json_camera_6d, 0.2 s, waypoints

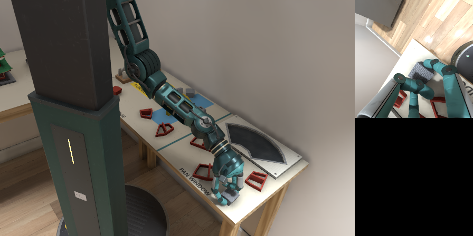R 178 244 914, 23 92 32, -66 -9 74, 48, tips 0 30 107, 30 17 155, -29 17 156. Base. Camera 759, 6 -80 -60
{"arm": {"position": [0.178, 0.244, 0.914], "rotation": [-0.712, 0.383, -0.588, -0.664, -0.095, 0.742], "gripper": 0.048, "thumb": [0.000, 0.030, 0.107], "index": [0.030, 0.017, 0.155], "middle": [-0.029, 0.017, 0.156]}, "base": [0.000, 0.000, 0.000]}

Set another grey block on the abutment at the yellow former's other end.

{"arm": {"position": [0.177, 0.244, 0.914], "rotation": [-0.717, 0.383, -0.582, -0.657, -0.092, 0.749], "gripper": 0.031, "thumb": [0.000, 0.030, 0.106], "index": [0.017, 0.010, 0.155], "middle": [-0.015, 0.008, 0.154]}, "base": [0.000, 0.000, 0.000]}
